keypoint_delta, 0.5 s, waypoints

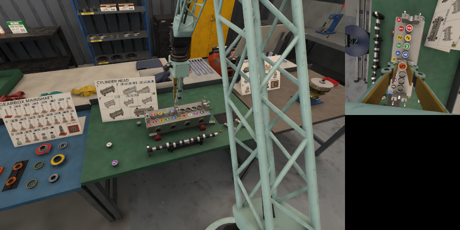R 29 560 757, -2 100 -1, -28 1 96, 30. Base. Head -16 43. Camera 1621, 0 68 73, 100 0 0

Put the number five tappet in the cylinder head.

R537568521501501513506500494 B500500500
